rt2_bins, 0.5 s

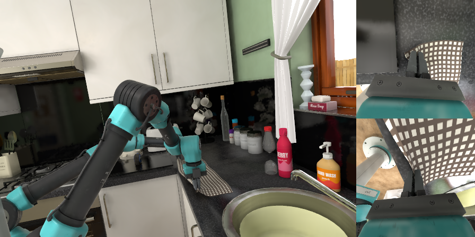R 597 -292 41, 0 0 -100, 71 -71 0, 3. L 900 26 48, 43 29 -85, 58 -81 2, 3. Camera -161 -808 488, 79 59 -14, 58 -80 -13

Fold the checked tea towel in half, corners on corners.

0 117 132 200 128 128 128 242 111 139 201 117 119 163 255
